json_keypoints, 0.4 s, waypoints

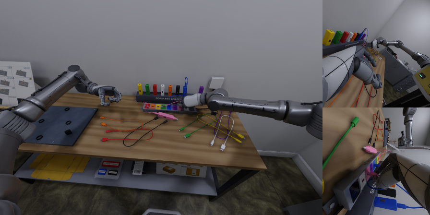R 727 -91 61, 72 27 -64, -32 95 4, 0, tips 19 52 129, 15 77 136, 7 49 68, -11 47 60. L 563 278 180, -79 -55 -26, -57 82 0, 15, tips 16 -29 122, 18 -73 123, 7 -47 80, -11 -43 71. Base. Head 4 42. Camera 138 7 557, 74 5 -67, 7 -100 0
{"right": {"points": [640.7, -122.4, 137.7, 730.4, -100.1, 60.5, 724.0, -81.1, 61.3], "thumb": [19.2, 52.0, 129.0], "index": [15.2, 76.8, 136.0], "middle": [7.1, 48.5, 67.6], "ring": [-11.1, 47.1, 59.9]}, "left": {"points": [658.4, 343.6, 210.8, 553.1, 292.0, 179.9, 572.9, 263.3, 179.8], "thumb": [16.1, -28.9, 122.1], "index": [17.5, -73.0, 123.3], "middle": [6.7, -47.0, 80.1], "ring": [-10.7, -43.3, 71.0]}, "base": [0.0, 0.0, 0.000], "head": [0.074, 0.737]}

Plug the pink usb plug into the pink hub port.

{"right": {"points": [641.2, -122.1, 132.5, 730.0, -100.0, 54.2, 723.6, -81.1, 54.8], "thumb": [23.2, 84.7, 106.1], "index": [27.8, 16.5, 102.4], "middle": [7.0, 47.8, 68.1], "ring": [-11.1, 47.1, 59.7]}, "left": {"points": [659.0, 343.7, 210.8, 553.6, 292.1, 180.0, 573.6, 263.3, 179.8], "thumb": [15.8, -28.7, 122.1], "index": [17.6, -73.1, 123.2], "middle": [6.6, -47.2, 79.5], "ring": [-10.7, -43.0, 70.4]}, "head": [0.073, 0.737]}
